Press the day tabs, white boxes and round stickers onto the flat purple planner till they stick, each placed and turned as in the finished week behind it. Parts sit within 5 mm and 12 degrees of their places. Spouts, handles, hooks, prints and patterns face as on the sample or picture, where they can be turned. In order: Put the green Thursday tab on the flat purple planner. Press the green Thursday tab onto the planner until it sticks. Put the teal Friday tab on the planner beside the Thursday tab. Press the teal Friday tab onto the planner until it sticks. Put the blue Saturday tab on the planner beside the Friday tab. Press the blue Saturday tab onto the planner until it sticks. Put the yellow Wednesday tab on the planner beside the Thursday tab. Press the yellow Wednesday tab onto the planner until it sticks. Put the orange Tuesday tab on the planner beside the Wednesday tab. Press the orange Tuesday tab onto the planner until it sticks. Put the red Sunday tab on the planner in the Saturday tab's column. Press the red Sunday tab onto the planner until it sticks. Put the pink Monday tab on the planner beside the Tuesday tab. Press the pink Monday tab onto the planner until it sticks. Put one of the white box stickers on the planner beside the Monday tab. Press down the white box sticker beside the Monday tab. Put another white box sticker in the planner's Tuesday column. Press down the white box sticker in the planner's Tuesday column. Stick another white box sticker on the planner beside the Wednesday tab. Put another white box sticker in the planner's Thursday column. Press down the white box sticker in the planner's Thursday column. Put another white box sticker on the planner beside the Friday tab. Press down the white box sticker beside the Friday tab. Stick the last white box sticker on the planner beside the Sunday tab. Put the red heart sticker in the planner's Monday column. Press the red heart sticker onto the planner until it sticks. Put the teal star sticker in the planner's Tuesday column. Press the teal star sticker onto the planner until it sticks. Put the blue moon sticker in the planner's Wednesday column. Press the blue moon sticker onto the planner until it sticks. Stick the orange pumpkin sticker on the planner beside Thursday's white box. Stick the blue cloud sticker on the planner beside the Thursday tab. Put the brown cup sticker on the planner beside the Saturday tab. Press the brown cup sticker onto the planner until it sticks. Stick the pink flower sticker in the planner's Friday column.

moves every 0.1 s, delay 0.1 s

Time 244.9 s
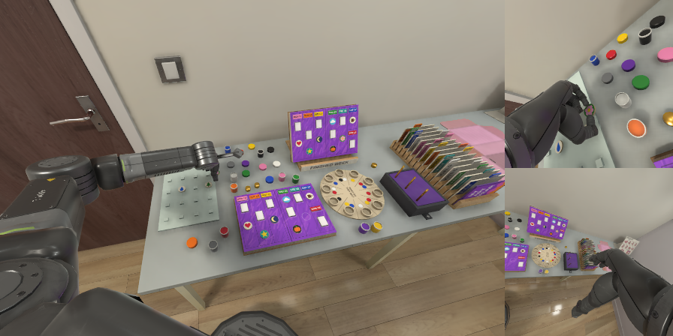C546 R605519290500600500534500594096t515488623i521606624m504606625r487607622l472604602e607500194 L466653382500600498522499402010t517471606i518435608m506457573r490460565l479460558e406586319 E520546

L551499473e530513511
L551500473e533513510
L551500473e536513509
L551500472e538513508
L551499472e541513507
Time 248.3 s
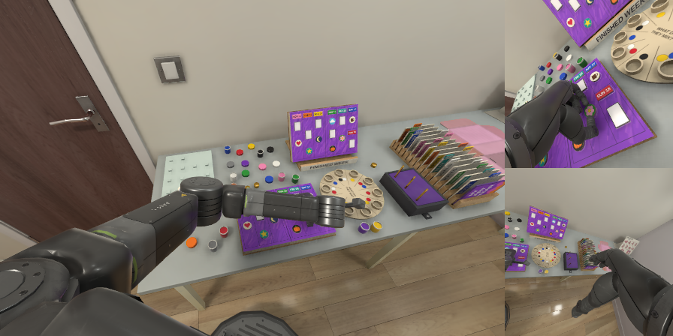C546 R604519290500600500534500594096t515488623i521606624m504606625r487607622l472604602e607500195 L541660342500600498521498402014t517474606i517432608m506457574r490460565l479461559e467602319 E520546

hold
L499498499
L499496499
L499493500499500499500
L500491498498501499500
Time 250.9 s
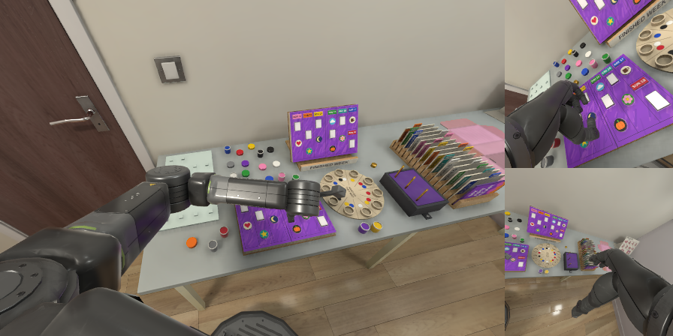C546 R604519290500600500534500594096t515488623i521606624m504606625r487607622l472604602e607500195 L518643338501600495521495402017t517476606i517430608m506457574r490460566l479461560e444598325 E520546

L450490504e451491499
L454491503501500500500e455490496
L459492503e460490495
L465494503501500501500e466491495
L472495503e474492495
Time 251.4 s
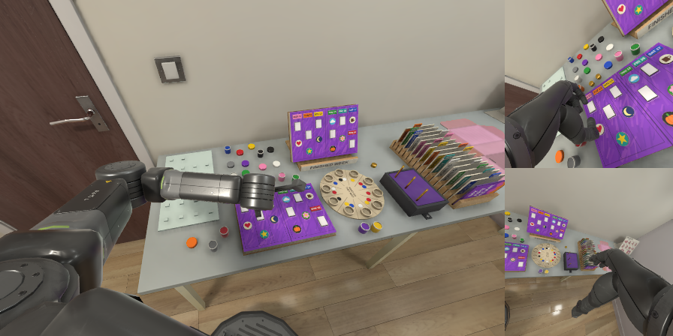C546 R605519289500600500534500594096t515488623i521606624m504606625r487607622l472604602e607500195 L497639340501600496521496402017t517476606i517430608m506457574r490460566l479461560e425594324 E520546

L479495502501500501500e480493495
L486497501
L491498501501500500500
L495499501
hold
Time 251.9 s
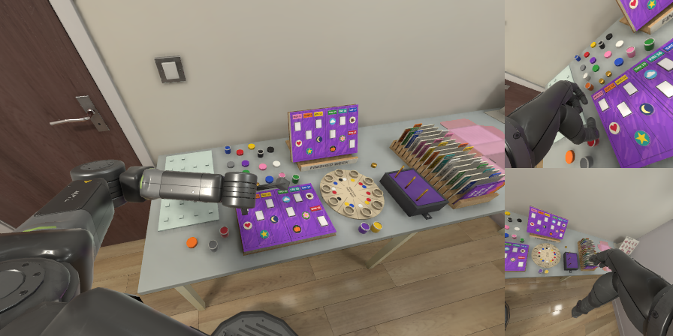C546 R605519290500600500534500594096t515488623i521606624m504606625r487607622l472604602e607500195 L489637341500600498521498402017t517476606i517430608m506457574r490460566l479461560e415591322 E520546

hold
hold
hold
hold
hold
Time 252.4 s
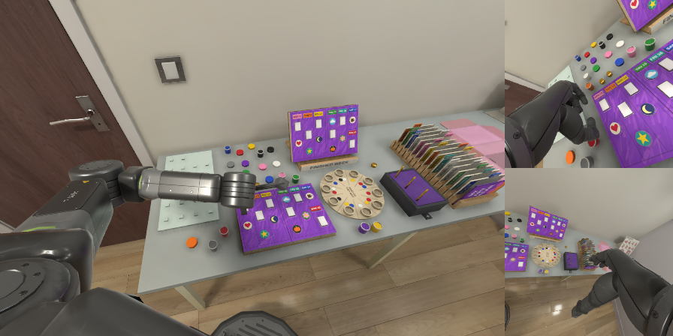C546 R605519290500600500534500594096t515488623i521606624m504606625r487607622l472604602e607500195 L489637341500600498521498402017t517476606i517430608m506457574r490460566l479461560e415591322 E520546

L500500500
hold
hold
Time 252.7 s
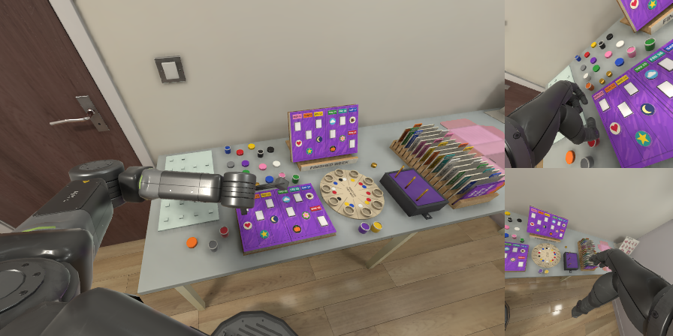C546 R605519290500600500534500594096t515488623i521606624m504606625r487607622l472604602e607500195 L489637341500600498521498402017t517476606i517430608m506457574r490460566l479461560e415591322 E520546

hold
hold
hold
hold
hold
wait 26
done
